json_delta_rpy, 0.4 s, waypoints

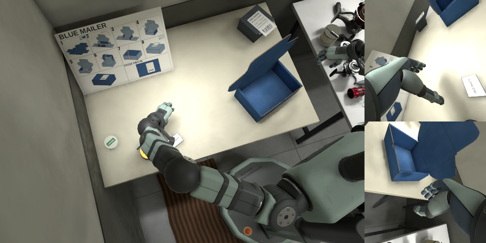R 381 -363 143, -1 0 -100, 77 64 -1, 33, tips 12 17 104, 18 62 105, 3 62 105, -11 63 102. L 530 307 132, 0 0 -100, -56 83 0, 81, tips 12 10 103, 18 -87 105, 3 -90 106, -10 -90 102. Base. Camera 195 436 1291, 24 -14 -96, -53 -85 -1

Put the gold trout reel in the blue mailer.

{"right": {"position": {"x": -0.5, "y": 1.3, "z": 0.8}, "rotation": {"roll": -0.1, "pitch": 0.0, "yaw": 0.0}, "thumb": {"thumb_x": 0.1, "thumb_y": -0.2, "thumb_z": 0.0}}, "left": {"position": {"x": -37.7, "y": 116.5, "z": -47.2}, "rotation": {"roll": 0.1, "pitch": 0.0, "yaw": 0.0}, "thumb": {"thumb_x": 0.1, "thumb_y": 0.4, "thumb_z": 0.2}, "index": {"index_x": 0.0, "index_y": -2.0, "index_z": -0.1}, "middle": {"middle_x": 0.1, "middle_y": -0.2, "middle_z": 0.0}, "ring": {"ring_x": 0.1, "ring_y": 0.0, "ring_z": 0.0}}}
